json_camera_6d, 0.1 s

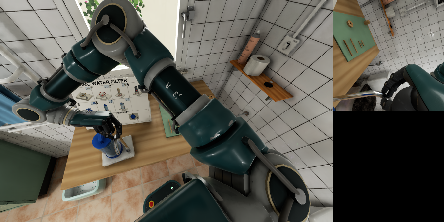R -196 92 422, 38 81 44, 88 -46 8, 7, tips 15 35 124, 24 57 125, 6 57 125, -10 43 56, -22 42 51. Base. Head -31 53. Camera 657, 0 -60 -80
{"arm": {"position": [-0.196, 0.092, 0.422], "rotation": [-0.269, -0.360, 0.894, 0.883, -0.462, 0.080], "gripper": 0.007, "thumb": [0.015, 0.035, 0.124], "index": [0.024, 0.057, 0.125], "middle": [0.006, 0.057, 0.125], "ring": [-0.010, 0.043, 0.056], "little": [-0.022, 0.042, 0.051]}, "base": [0.000, 0.000, 0.000], "head": [-0.540, 0.926]}

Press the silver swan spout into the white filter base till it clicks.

{"arm": {"position": [-0.203, 0.099, 0.428], "rotation": [-0.261, -0.362, 0.895, 0.887, -0.455, 0.075], "gripper": 0.000, "thumb": [0.016, 0.045, 0.120], "index": [0.023, 0.051, 0.123], "middle": [0.006, 0.053, 0.123], "ring": [-0.010, 0.044, 0.055], "little": [-0.021, 0.041, 0.051]}, "base": [0.000, 0.000, 0.000], "head": [-0.540, 0.925]}
